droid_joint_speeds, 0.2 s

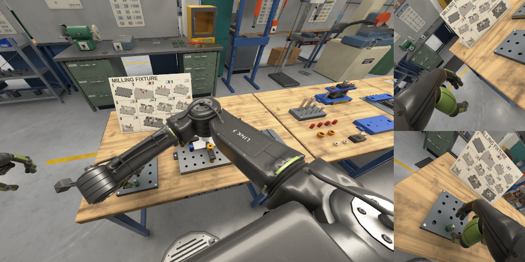R joints 85 -6 -101 99 51 -101 121, 400 107 86, 1 0 -100, 96 -27 1, 40, tips 15 19 124, 24 74 125, 7 74 125, -10 40 66, -21 39 60. L joints 96 81 -97 98 97 -52 -10, 486 407 163, -1 0 -100, -91 42 1, 39, tips 15 -20 124, 24 -74 125, 6 -74 125, -10 -40 66, -21 -39 59. Torso joints 466. Base. Head -23 46. Camera 97 -28 576, 64 -27 -72, -39 -92 0

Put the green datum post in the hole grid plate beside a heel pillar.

[-0.26, 0.04, 0.06, -0.02, -0.27, -0.08, -0.10, 0.67, 0.001, 0.023, 0.000, -0.003, -0.027, 0.000, -0.005, -0.025, 0.000, 0.000, 0.000, 0.000, 0.000, 0.000, 0.000, 0.00, 0.00, 0.00, 0.00, 0.00, -0.01, 0.00, 0.59, 0.000, 0.000, 0.000, 0.000, 0.000, 0.000, 0.000, 0.000, 0.000, 0.000, 0.000, 0.000, 0.000, 0.000, 0.000, -0.002, 0.000, 0.000, 0.00, 0.00, 0.00]
